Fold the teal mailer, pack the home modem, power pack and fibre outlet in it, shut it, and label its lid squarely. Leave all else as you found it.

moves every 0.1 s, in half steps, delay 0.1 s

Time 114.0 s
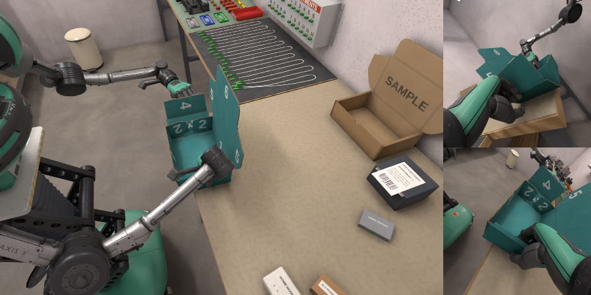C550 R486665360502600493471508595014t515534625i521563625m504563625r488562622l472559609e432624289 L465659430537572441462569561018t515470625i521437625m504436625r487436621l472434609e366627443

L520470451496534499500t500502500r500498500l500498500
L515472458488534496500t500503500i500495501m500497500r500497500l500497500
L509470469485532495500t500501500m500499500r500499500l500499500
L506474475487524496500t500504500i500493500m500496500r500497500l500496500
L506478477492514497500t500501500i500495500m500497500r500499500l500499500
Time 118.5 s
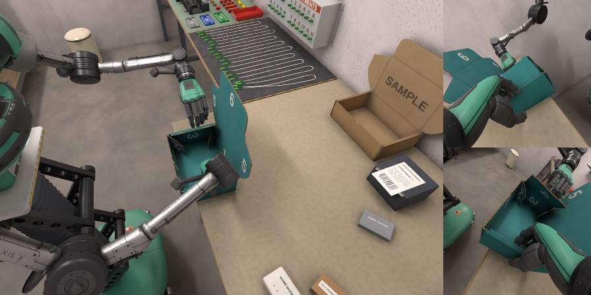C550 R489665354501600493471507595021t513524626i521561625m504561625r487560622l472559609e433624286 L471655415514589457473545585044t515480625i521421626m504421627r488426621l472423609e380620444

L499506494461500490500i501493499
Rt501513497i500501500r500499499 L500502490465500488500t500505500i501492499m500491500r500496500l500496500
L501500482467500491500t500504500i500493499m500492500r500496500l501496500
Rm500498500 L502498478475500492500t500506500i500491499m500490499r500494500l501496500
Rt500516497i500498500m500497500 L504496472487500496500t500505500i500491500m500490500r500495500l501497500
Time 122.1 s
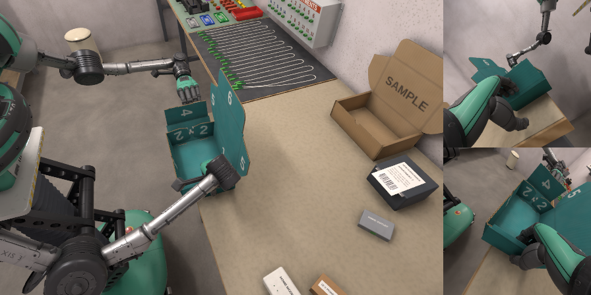C550 R489666354502600494470507595017t515531625i521563626m504563626r487563622l472559609e433624286 L465655430519575436478566572066t515494624i521413625m504412625r487412622l472410609e382618445

L491450494500496500500
L493454491
L502472478494498499500
L508494465488500496500
L513506458485500495500
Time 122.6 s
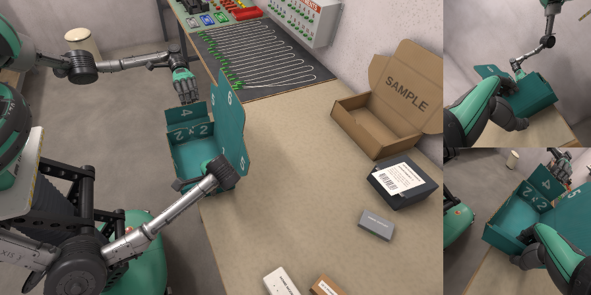C550 R489666354502600494470507595017t514531625i521563626m504563626r487563622l472559609e433623286 L464648425521572434478569569067t515494624i521413625m504412625r487412622l472410609e376620445

L515506456487500496500t500499500i500501500r500502500l500502500
L516506454490500496500t501494500i499504500m500501499
L514508454492500497500t501489500i499507501m500503500r500503500l500502500
L514510452494500499500t501482499i499510500m500505500
L513510456500500500500t500489499i500507500m500505500r500503500l500502500
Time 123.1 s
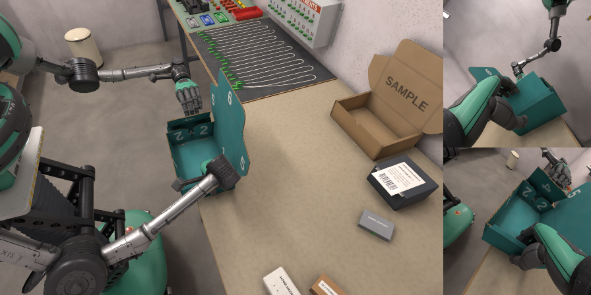C550 R489666354502600494470507595017t514531625i521563626m504563626r487563622l472559609e433623286 L468649412523565428480576562047t516480624i520421625m504416625r487415622l473413609e379624439

L512508461513500504500t499506500i501498500m500502500l500502500
L511504469525500508500t499510501i501496500m500502500r500503500l500503500
L508502477535500510500
L507502483539500510500t500501500i500501500m500503500r500503500l500503500
L505504485540500513500t501495500i500503500m500501500e500482524
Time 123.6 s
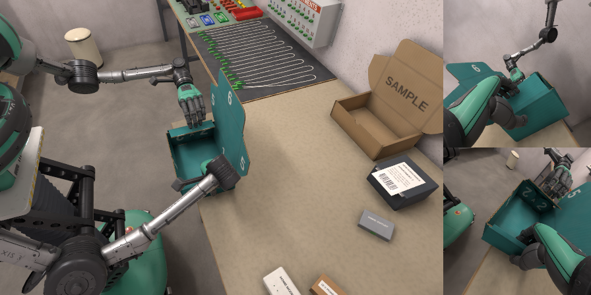C550 R489666354502600494470507595017t514531625i521563626m504563626r487563622l472559609e433623286 L470651407518581444475558577054t515487625i521418625m504418625r488418622l473417609e378623440

L505506485539498512500t501488499i499506500m500502500r500502500
L504510487539498512500t501481497i499509499m500504499
L504512488537500512500t500503500i499500500m500502500
L504512490529500509500t500509500i500499500
Rm500499499 L503510494521500506500t500512501i500498500m500500501
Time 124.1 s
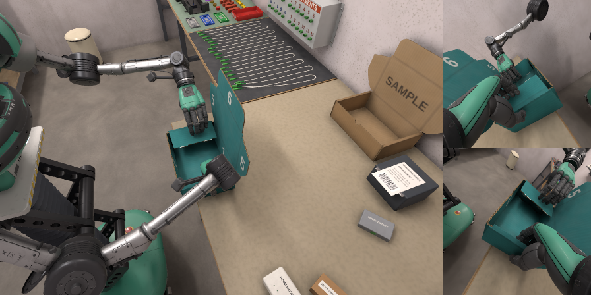C550 R489666354502600494470507595016t514531625i521563626m504563626r487563622l472559609e433624286 L471654404508596474470527592048t515484624i521422625m504421624r488420622l473418609e381619444

Lt500505500
L500504500t500501500
Lt500499500
Lt500499500
L500504500500500502500
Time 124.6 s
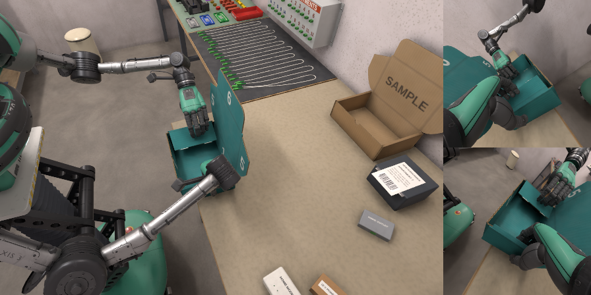C550 R489666354502600494470507595016t514531625i521563626m504563625r487563622l472559609e433624286 L471654404508597477470524592051t515486624i521421625m504421625r488420622l473418609e381619444

L500504498502500502500
L501504496508500503500
L501510494517500505500
L503518492527500508500m500499501
L503524492529500511500t500499500m500500501r500504500l500504500
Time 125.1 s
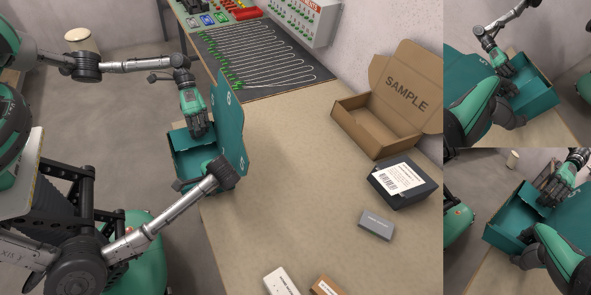C550 R489666354502600494470507595016t514531625i521563626m504563625r487563622l472559609e433624286 L471656404504599488469512594051t515486624i521421625m504421625r488420622l473418609e384617444

L503526496523500508500t500492500i500504500m500502500r500506500l500506500
L500524502517500505500
L497524504513500504500
L497522504512500504500t500495500i500504500m500504500r500503500l500503500
L499520504510500504500t500496499i500504500m500504500r500504500l500504500
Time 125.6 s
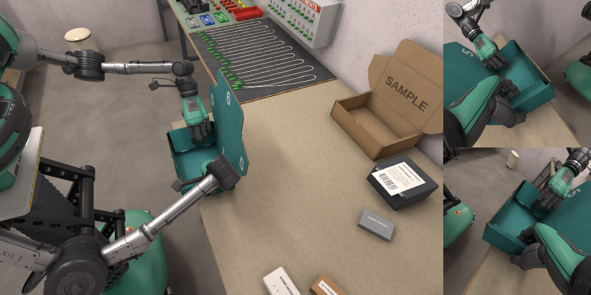C550 R489666354502600494470507595016t514532625i521563626m504563625r487563622l472559609e433624286 L471662404498600505469495595038t515477624i521425625m504424625r488427622l472425609e387616443

L499516504t500496499i500505500m500504500r500504500l500504500
L499514504t500496499i500504500m500504500r500501500l500504500
L497514506i500504500r500501500
L497514506t500496500l500502500
R500500500502500500500 L497510506496500499500t500496500i500503500m500502500l500502500
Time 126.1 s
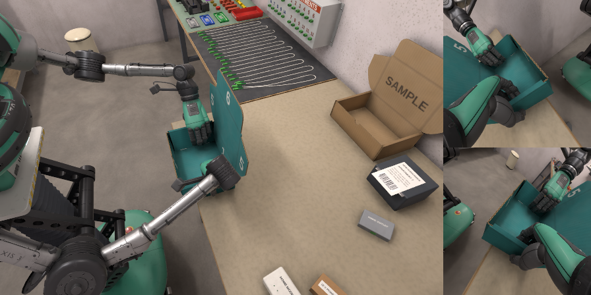C550 R489666354502600494470507595016t515532625i521563626m504563625r487563622l472559609e433624286 L471665405498600506469494595030t515473623i521429625m504428625r488430621l472430609e386617442

R499502496506500501500 L499506506492500497500t500495499i500504499m500503499r500501500l500502500
R499502494510498504500 L499502506488500496500t500494499i500506499m500504499l500503500
R499502494513498504500 L499500506485500495500t500493499i500506499m500504500r500501500
R499500494517498505500 L497500508483500495500t500493499i500506499m500504500r500501500
R501498494519500505500 L497498508483500495500t501492498i500506499m500504499r500501500l500502500
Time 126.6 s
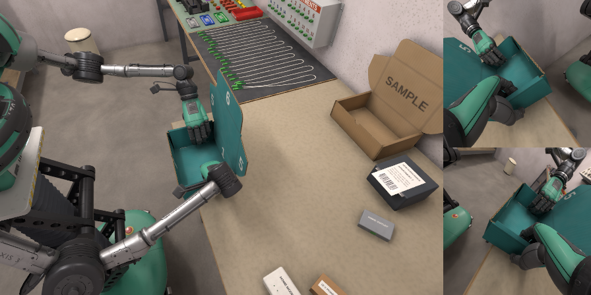C550 R488666353499600503469497595014t515533625i521563626m504563625r487563622l472560609e431625284 L471666406501600495469505595021t515468623i521433625m504432625r488431621l472433609e384618443

R501498494517500505500t500509498i500493498m501495499r500499500l500501500 L497498506483500495500t501491498i500507499m500505499r500502500l500503500
R501498496513500504500t501521493i500485494m501490496r500497499l500499500 L499496506487500496500t501491498i500508499m500505499
R501498496512500504500t503533484i499479490m501488494r500496499l501497499 L499496506490500496500t501491497i500509498m500505499r500502500
R500496498510500504500t504534482i499480490m500489494r500495499 L497498504492500497500t501488496i500509497m500506498r500502500l500502500
R501496496508500503500t504533482i499480490m500489494 L498500502494500497500t501486496i500510497l500503500
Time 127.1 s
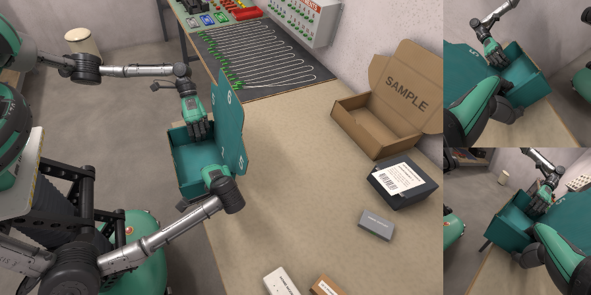C550 R489665352495599516469483594003t515540623i522558624m504558624r487560621l473560609e430626283 L470666407505599484470517594015t515465623i521436625m504435625r488434621l472436609e381619443

R501498496506500503500i499479490m500488494 L497498504494500497500m500506498r500502499l501502500
R501500494m501488494 L497498506t502485495i499510497r500502499l501502500
R503500492r501497499 L497500508t502485495i499511497m500506498l501503499
R504498488 L496502510502500502500t502486494i499512496m500506498
R504500488 L496502512t502487495i499513496m501507498
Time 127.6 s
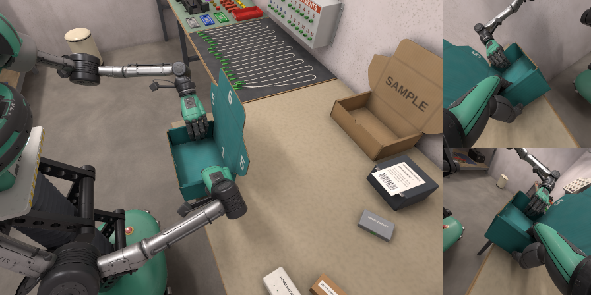C550 R489665351493598518468481593003t513541623i516558624m504559624r488560621l471561609e430625283 L470666408505598482470518594005t516458621i521439624m504438624r488436621l472436609e381620444

R504500488494502497500 L496502510506498503500t501488495i500513496r500501500l501504499
R503502492487504494500t505531484i504477490r500497499 L499504508513498504500i500514495m501507497
R503504494481504493500 L499504506521498506500t502487495i499516494m500509497
R502506498475502492500 L502506502527498508500t502486494i499517494m500510497r500502500
R502506502471502489500 L502508500531498509500t502485493i499518493
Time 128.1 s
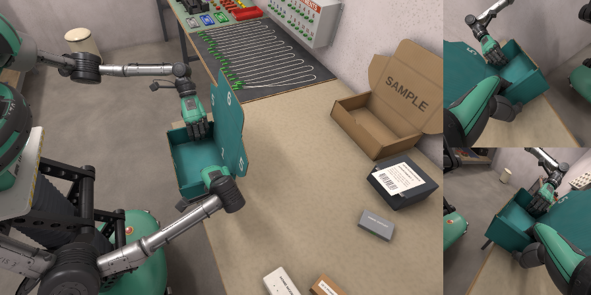C550 R489666351499600504468496595003t514541623i519559624m504559624r488560621l472559609e431625283 L470666408501600497469503595004t516458621i521439625m504439625r488437621l473438609e383618444

R501508506469502489500 L503510496531498511500t502483492m500510496r500502500l500503500
R499510506471502491500 L503514496527498510500t502481491r500502500
R499512506479502494500 L503514496521498507500t502479490r500502500
R499514504486502498500 L502514498513500504500t503477489r500502500
L502514500508500503500t503475488i499516494r500503499
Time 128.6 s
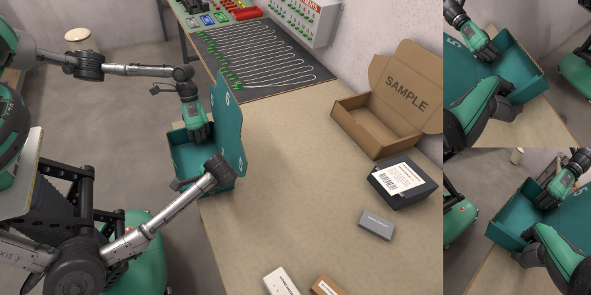C550 R488667352505599487470514594003t514538624i519556623m504556623r488558620l473558609e433623285 L470666407496599514469486594004t516460622i521442624m504441623r488440621l473441609e387616442

Lt503474487
Lt504473486l500501500
Lt504471485i500516494
R500514500496500499500t504533482i501481490r500498499 L502516502504500503500
R500518498492500499500 L500520502506500503500t504470483i500517492m501508497r500502500l500501500
R499522496490500498500 L499524504510500504500
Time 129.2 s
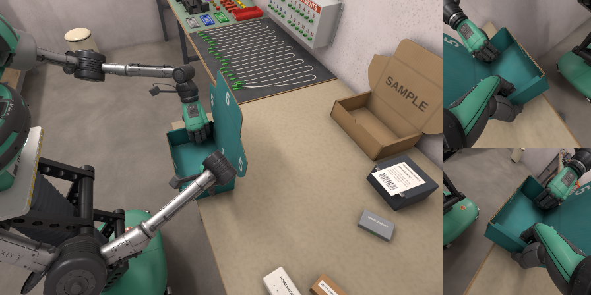C550 R488667352505599485470516594003t514538624i520555623m504556622r488557620l473558609e434623286 L470666407495599515470484594004t516461622i521442624m504442623r488441620l473442609e388616442

R497524493488500498500t503534483i499483492m500491496 L497528504511500506500
R495526491490500498500 L497530506511500506500t504468482i498517493r501503499l500501500
Rt506538479i499487495m500495499r500499500
hold
hold
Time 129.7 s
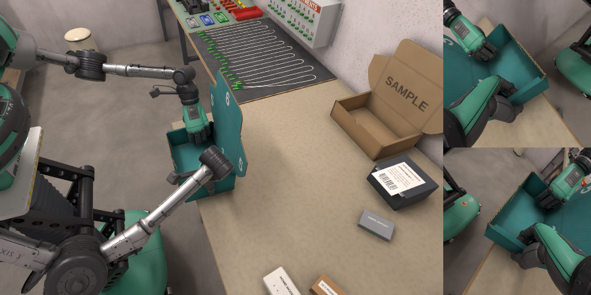C550 R488667352508598481471521593003t514538624i522555623m504556622r488556620l473558609e434623286 L470667407495598521470479593004t516461622i521443623m505442623r488442620l473443609e389615442

R497526491
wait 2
R497514493503500507500 L497516506494500501500
R499504494513500510500t504529486i498489495m501495498 L499506504486500500500t503475488i499513495m500506498
R499500496513500508500t501510496i499496498m500498499r500499500 L499502504486500500500t501491497i500505499m500502500r500501500
Rt500499500i501500500m500500499r500501500l500501500 L500502502492498499500t500501500i500500499m500499500r500499500l500499500
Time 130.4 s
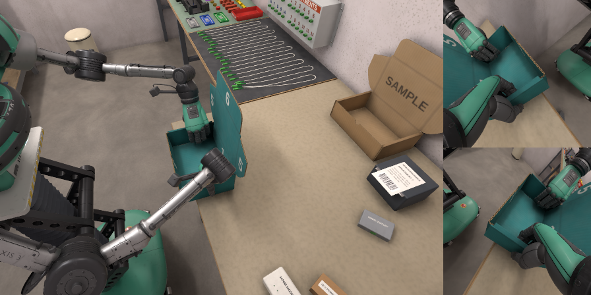C550 R488667352504599487470514594004t515538623i521557624m504557623r488557620l473558609e433623285 L470666407495599514470485594004t516461622i521442624m504442623r488442621l473443609e388616442

R498500500504500503500t500498500i501500500m500501500l500502500 L500502500496498497500t500501500i500499500r500499500l500498500
R498498502504500503500t500498500i501501500m500502500r500502500l500503500 L500500498496500499500t500502500i500498500m500498500r500498500l500498500
R498496502t500498500i500502500m500502500r500503500l500503500 L500498498496500499500t500502500i500498500m500498500r500497500l500497500
R500496502504500501500t500494500i500506500m500506500r500506500l500507500 L500498498496500499500t500507500i500494500m500494500r500494500l500493500
R500496500504500501500t500488500i500513501m500511502r500510501l500510501 L498498498496500499500t499512501i500490501m500491501r500491500l500491500
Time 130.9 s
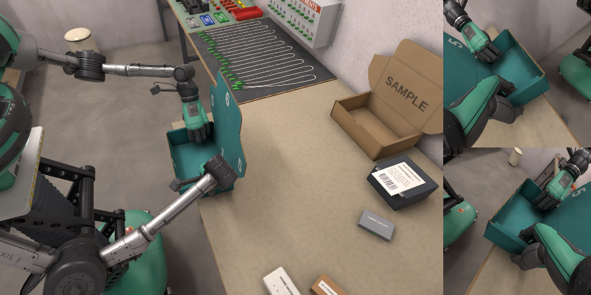C550 R488666352503599490470510595012t515533624i522560624m504560623r488560620l473561609e432624284 L470666406496599510470490595011t516465623i521439624m504439623r488438621l473440609e387616443

R500498502504500501500t500488500i499515501m500513502r500509501l500510501 L498498498496500499500l500490500
R498498502504500501500t500493500i498513501m500511502r500506501 L500498498i500496501m500496501r499495501l499492500
Rt500499500i499503500m500507501l500503500 L502498498496500497500
Ri500496500m500501500r500501500 Lt500501501m500499501
Ri500494500m500496500r500501500
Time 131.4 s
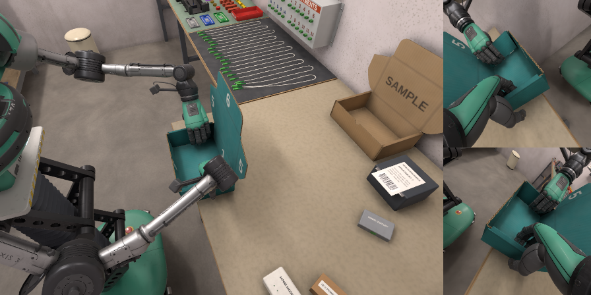C550 R488665353502600494470507595039t515522624i521576625m504576626r487571622l473572610e432624284 L471666406498600507470493595031t515476624i521430625m504430625r487429622l473427609e386617443

Rm500495500
Rt500501500i500497500m500496500 Li500499500
hold
Rt501506499i500497499r500495500l500496500 Lt500495500i500503500m500504500r500504500l500504500
R500500498502500502500t502516496i500493498m500496498 L500500498t500494500m500505500r500506500l500505500
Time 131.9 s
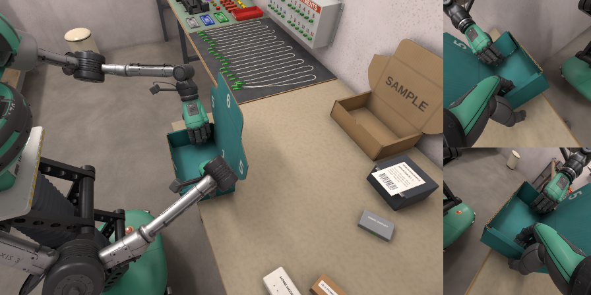C550 R488666353502600493470507595032t515523624i521570625m504571625r487570622l473572610e432624284 L471666406498600507470493595031t515476625i521430625m504430625r487430622l472428609e386617443

R498502498t502525493i499488497m500494498 L501500496t500494500i500504500m500505500l500505500
R498502498504502501500t502524492i499487497m500494498 Lt500495500i500504500m500505500r500505500l500505500
R499502496506502501500t501516495i499487497m500494499r500498500l500498500 L501498496i500504500
R499500496512500504500i500488497m500494499r500496500l500496500 L499498496500502500500t500499499i500504500l500503500e504494503
R501498496515500505500i500488496r500496500l500495500 Lt501493498i499500500r500503500l500504500
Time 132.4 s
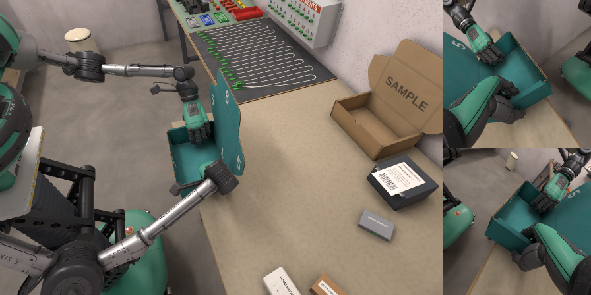C550 R488666352500600498470502595006t516541620i520561624m504562623r487565622l473567610e431625283 L471666405498600507470493595021t515473625i521437625m504437625r487437622l473435609e386617443

R501498494519500505500t501512496i500487496m500495499r500495500l500495500 L500500498t501488497i500501499m500501499
R501496492521500506500t501513496 Lt502482495i500504498m500502498
R501496494517500505500t501514495m500496499r500497500l500498500 Lt502476492i500509497m500504498
R501498496512500504500t501516494i499488496m500495499r500497500l500497500 L501498496t503474489i500510497m500505498
R500498498508500503500t502518493
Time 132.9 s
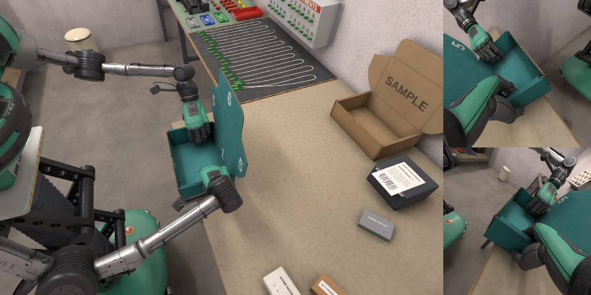C550 R488666350496599513471487595004t515539622i521558624m504559623r487559622l472561610e429626281 L471666406498600507470493595006t516462622i521442623m504441623r487440622l473438609e386616443

R498498500508500503500 L501496494t502479491i499508498m500504499r500502500l500501500
R498496500r501496498 Ll500502500
R500496502r501495498l500498499 L503496496i499509497m500505499r500503500
R507496509490498496500r500496498 L513498504t503478490i500510496m500506498l500502500
R516498517479498493500m501496498r500497499 L524500512r501505498
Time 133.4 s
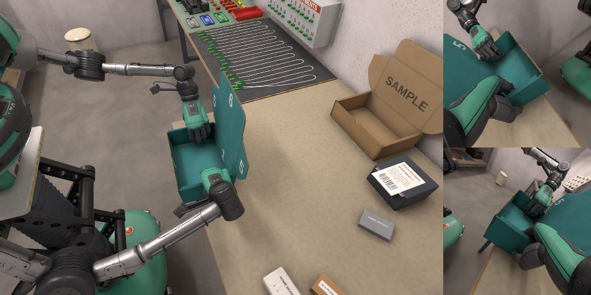C550 R488665350495599515471484594004t515539622i520558624m504559624r488558621l472560609e429625282 L471665406498600507470493595005t515462622i520443624m504442624r487441622l473440609e387616442

R526498525471500491500i500488495 L535500520
R534498530471500491500 L541498525500498500500t503477490
R543496533479500493500t501519492i500487495m500494498 L542498527
R547498534488498496500 L541498525
R544498529 L535498520
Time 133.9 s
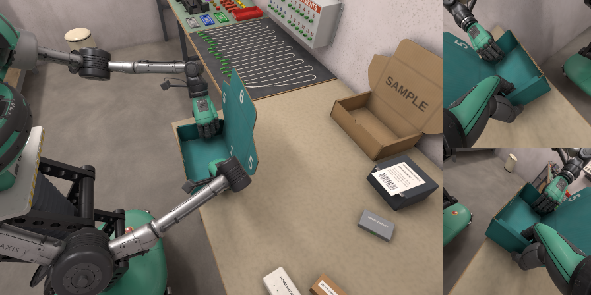C550 R497665356501600495470505595004t515539622i520558624m504558623r487557621l472558609e439618293 L480665411497600506470493595005t516462623i521443623m504442624r488441622l473441609e396611438

R535498522 L526498514
R518498513
R505498505500500498500
L500498498500498500500
hold
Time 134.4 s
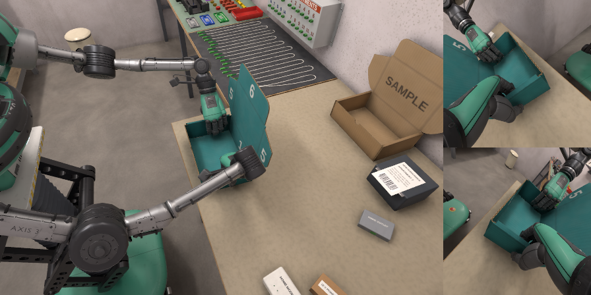C550 R503665359502600493469507595004t515538623i520557624m504557623r488557621l472558609e442614298 L485665414497600507470493595005t516462623i521443623m504442624r488442622l473441609e400609436

hold
hold
Lr500503499 B504500500
B510499501
B516498502
B521497503
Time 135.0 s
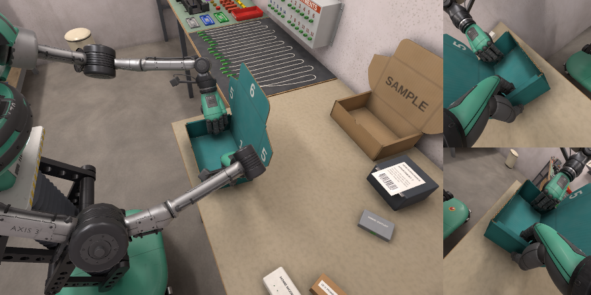C550 R504665360502600494469507595004t515538623i520557624m504557623r488557621l472558609e446614299 L486665415497600506469493595005t516462623i521443623m504442624r487442622l473441609e403609437

L504502499 B527496503
B532496504
B535496504
Rt501521492i500489496m500494497 B537496504
B539495504
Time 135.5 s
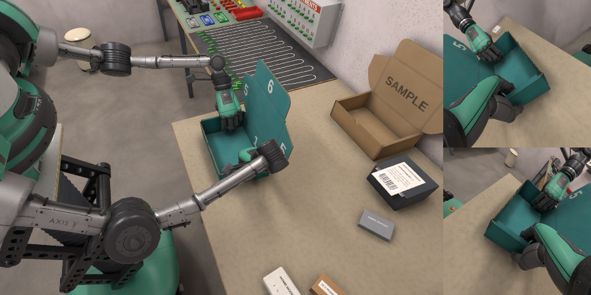C550 R520665365502600494468507594004t515538623i520557624m504557623r488557621l472558609e462614303 L501665419497600506468493594005t516462623i521443623m504442624r487442622l473441609e417609441

B540495505
B540495505
B539495505
B537495504
B534496504
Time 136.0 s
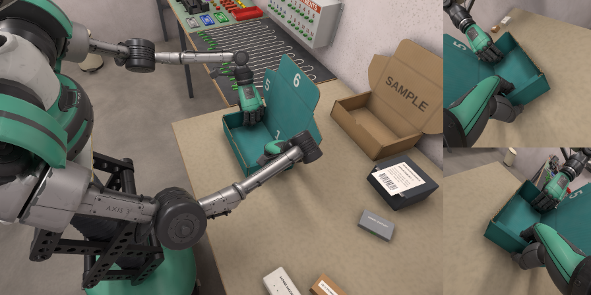C550 R540665372502600494466507594004t515538623i521557624m504557623r488557621l472558609e483614309 L520665426497600506466493594005t516462623i521443623m504442624r487442622l473441609e436609446

B530496503
B525497503
B519497502
B513498502
B507499501
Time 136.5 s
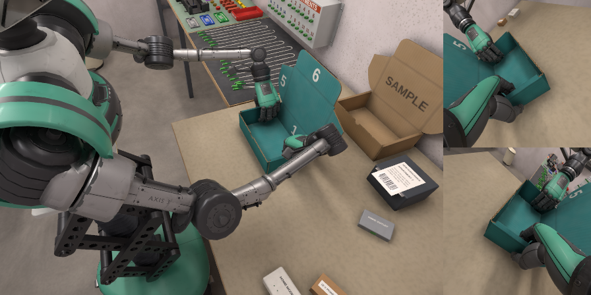C550 R553666376502600493465507594004t515538623i521557624m504557623r488557621l472558609e495614312 L533666430497600506465493594005t516462623i521443623m504442624r487442622l473441609e447609449

hold
hold
hold
hold
Lt502478491i499510496m501506497
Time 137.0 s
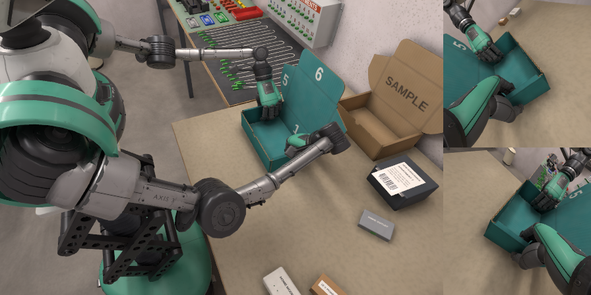C550 R553665376502600494465507593004t515538623i521557624m504557623r488557621l472558609e496614312 L533665430497600506465493594005t516462623i521443623m504442624r487442622l473441609e447609449

hold
Rt500521491i499490496m501493496
hold
hold
R500500498502502500500t500515494i500494498m500495497 L502500498500502500500t501488496i500505498m500503499r500501500
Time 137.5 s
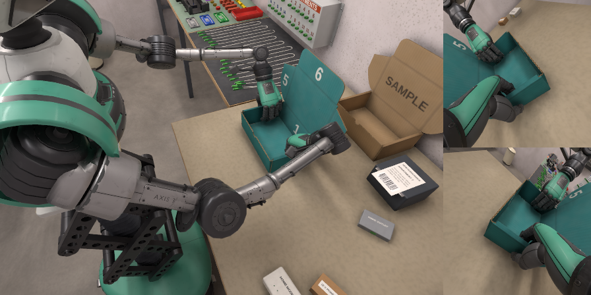C550 R553665376502600494465507593004t514538623i520557624m504557623r488557621l472558609e496614312 L533665430497600506465493594005t516462623i520443623m505442624r487442622l473441609e447609449

R500502498504502501500t499511496i501496499m500496498r500499500 L507500497t500500499i500501500m500501500r500500501
R501502496506502501500t499508497i501497499 L509498497500502498500t500501500i500499500m500499500r500499500l500499500
R501502496508504501500t499507498m501497499 L507498495500502498500t500501500i500498500m500498500r500498499l500498500
R499504496508504503500t499506498i500497499m501498499 L505498497t500501500i500497500m500497500r500497499l500497500
R499504496506502503500t500505498i499498499m500499499 L504496499500502500500i500497500m500497500r500497500l500496500
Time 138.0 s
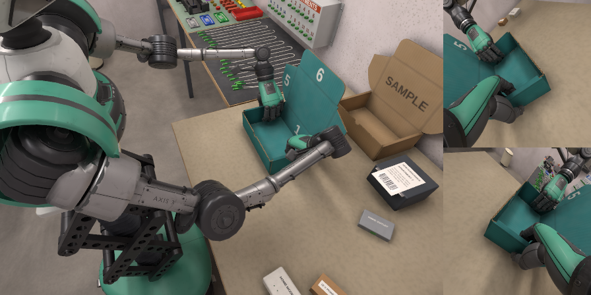C550 R554666376501600498467502594005t514537623i522557625m504557623r487557622l472558609e495615311 L535665430498600506467493594010t515466624i520441624m505441624r487441622l473440609e449608447

Rm500499500 L502476500498502500500t500507500i500494501m500494501r500492500l500491500
L500448500494502497500t500508500i501494501
Rt500505499r500499500 L500416502490500496500t500508500i501496501m499496501
L498400500485500495500t500503501i501498501
L494406487476502486500i500499501m499498501
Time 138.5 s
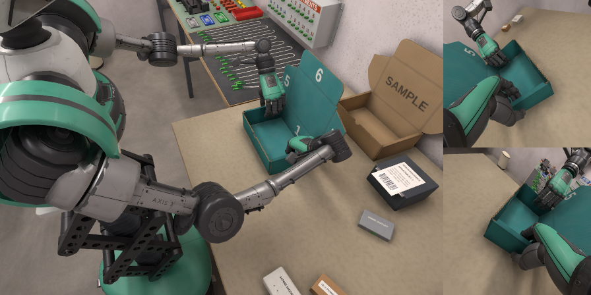C550 R554666376500600500468500595006t514537623i521558624m504558624r487558622l472558609e495616311 L535653430500600502468498595026t515475624i521434625m504434625r487432621l473430609e448606451

Rt500504499 L491426470465506476500t500499500m500499500
L487450443459510465500t500499500
L485464420458514459500
L484476402458514457500
L489482395460514457500i500499500
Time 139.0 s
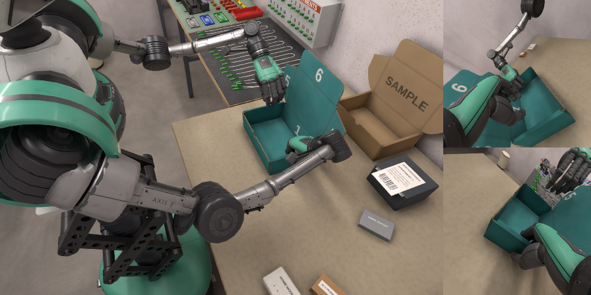C550 R554666376500600500468500595006t514537623i521558624m504558624r487558622l472558609e495616311 L533637416525592470480535592026t515474624i521433626m504433625r487432621l473430609e438617451

Rm500499500 L494490390464512460500
L500492387469512465500e486544447
L510496386478508474500
L520500388484506483500e518512454
Rt501504499 L526514391e529494470
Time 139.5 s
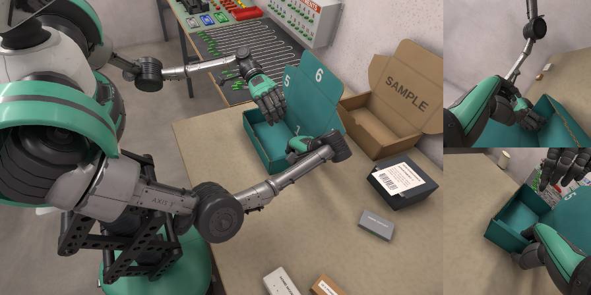C550 R554666376500600500468500595006t514537623i521558625m504558624r487558622l472558609e495616311 L535633384546569445504561579027t515474624i521432626m504433625r487432621l473430609e436626438

Rr500498499 L531526400e534486477
L527530421e529492472
L519526444e519498471
Rr500499500 L508514473
R500502500500502500500
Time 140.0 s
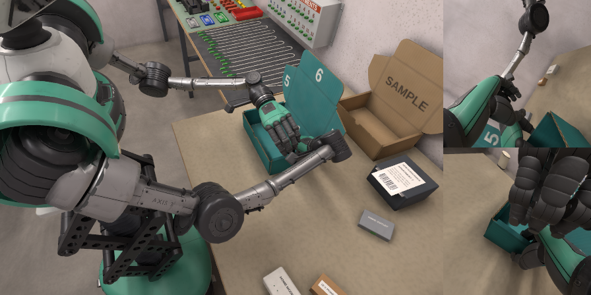C550 R554666376500600500468500595006t515537623i521558624m504558624r487557622l472558609e495616311 L541639366546568444504562579027t515474624i521432626m504433625r487432621l473430609e442624432

L500500500
Ri500498500
L500504500
Rr501498499 L498518502500502498500
Rt500505499i500497499 L498532502500504500500
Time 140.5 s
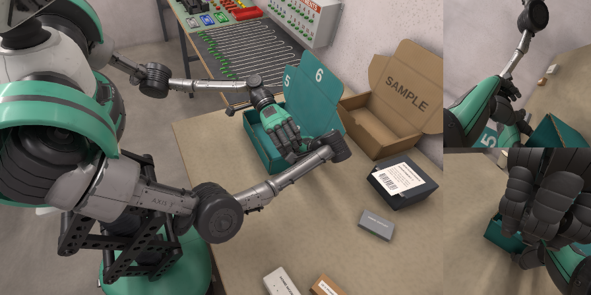C550 R554666376500600500468500595006t515537623i521558625m504558624r487558622l472558609e494616311 L541640366547568444505562579027t515474624i521432626m504433625r487432621l473430609e442625432

Rm500498499 L498540502500504500500
Rr500499499 L498538500
L500536500
L500532500
Rr500499500 L500530502
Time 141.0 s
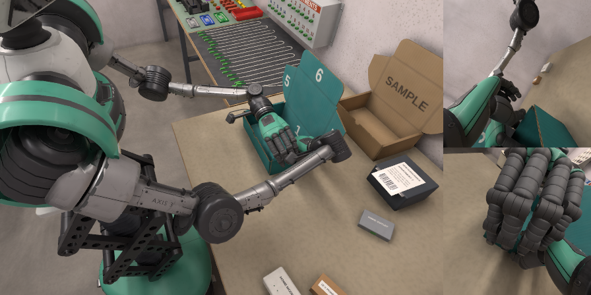C550 R554666376500600500468500595006t515537624i521558625m504558624r487558621l472558609e494616311 L540649366546568443507562578022t513469624i521432626m504433625r487432621l473430609e442625429

L500534502t502505501
Lt504509502
L502526500t505513503
Rm500498500 Lt507517503
Lt508519504
